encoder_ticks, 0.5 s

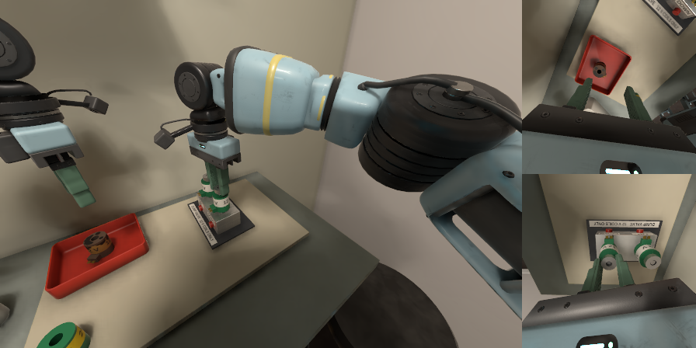R joints 150 -1 -100 56 115 -95 106, 591 16 135, 0 0 -100, 77 63 0, 25. L joints 149 41 -87 86 107 -109 3, 551 254 182, -1 0 -100, -71 -71 1, 58. Torso joints 260. Base. Camera 246 -17 364, 85 -16 -51, -19 -98 0
3749,2041,907,2683,3357,967,3256,25,3739,2515,1060,3022,3262,805,2083,58,260,0,0,2048

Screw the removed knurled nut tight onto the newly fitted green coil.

3783,2032,836,2684,3428,1004,3841,15,3739,2514,1060,3022,3262,805,2083,58,260,0,0,2048
